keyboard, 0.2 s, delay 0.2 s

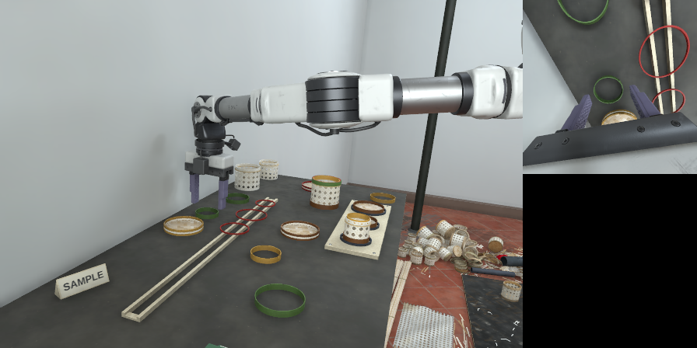R -114 319 942, 0 100 0, 89 0 -45, 69. Base. Camera 357, 1 25 97, 100 -5 0

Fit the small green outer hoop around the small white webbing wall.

> f8
